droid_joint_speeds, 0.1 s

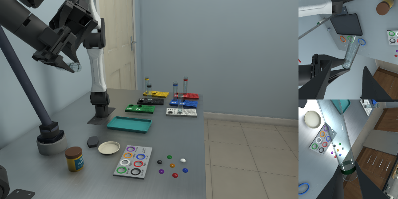R joints 51 -26 86 76 93 82, 190 -81 339, 48 52 -71, 34 64 69, 24. L joints 74 -3 54 84 92 46, 122 -6 377, 23 -68 -70, 53 69 -50, 54. Camera 509 -555 453, -22 90 -37, 97 23 -1

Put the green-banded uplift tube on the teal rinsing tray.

[0.00, 0.00, 0.00, 0.00, 0.00, 0.00, 0.74, 0.00, -0.01, 0.49, -0.38, 0.00, 0.00, 0.28]
